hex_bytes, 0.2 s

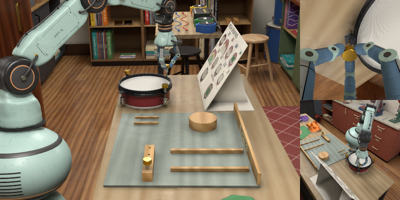R 55 559 1752, 2 100 1, -99 2 -11, 19, tips 0 -18 146, 14 8 146, -16 9 146. Base. Camera 1538, -1 38 93, 100 3 0

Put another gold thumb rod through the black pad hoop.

7F97F985F7FA7E2800F7C8007FE7FE8007EF7FC8128047FE800800800
